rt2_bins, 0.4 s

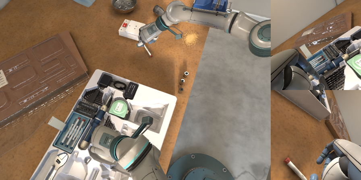R 728 -362 43, 26 -16 -95, 53 85 0, 9, tips 17 28 104, 18 67 105, 6 36 87, -9 31 78, -19 32 70. L 586 112 153, 10 -12 -99, -98 -20 -8, 0, tips 15 -35 122, 16 -60 122, 6 -36 87, -9 -32 78, -18 -32 70. Camera 440 162 738, 25 -36 -90, -84 -54 -2

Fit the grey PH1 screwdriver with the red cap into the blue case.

0 121 125 100 128 128 126 230 128 128 128 128 128 128 128 128 128 128 128 128 128 128 128 128 128 128 128 128 128 255 128 128 128 128 128 128 128 128 128 128 128 128 128 128 128
